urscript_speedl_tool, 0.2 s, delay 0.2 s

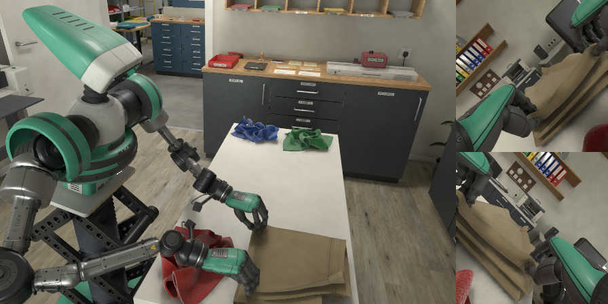R 64 677 580, 49 86 -13, 87 -50 0, 1, tips 19 43 122, 20 61 127, 4 58 126, -13 51 122, -28 53 110. L 109 677 780, 49 86 -13, -77 50 41, 2, tips 16 -32 125, 22 -49 125, 4 -49 125, -13 -49 122, -28 -50 110. Base. Camera 1520, 1 47 88, 100 -2 0

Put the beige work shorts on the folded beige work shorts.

speedl(in_tool([0.000, 0.000, 0.000, 0.00, 0.00, 0.00]), a=5) # right
rq_move(123) # right
set_thumb([-0.001, -0.030, -0.002]) # right
set_index([0.000, 0.019, -0.002]) # right
set_middle([-0.001, 0.013, -0.001]) # right
set_ring([-0.001, 0.011, -0.003]) # right
set_little([0.004, 0.013, -0.002]) # right
speedl(in_tool([0.000, 0.000, 0.000, 0.00, 0.00, 0.00]), a=5) # left
rq_move(125) # left
set_thumb([0.000, 0.030, -0.003]) # left
set_index([-0.004, -0.027, -0.006]) # left
set_middle([0.005, -0.021, -0.005]) # left
set_ring([0.006, -0.013, -0.008]) # left
set_little([0.001, -0.016, -0.002]) # left
set_base([0.000, 0.000, 0.00])
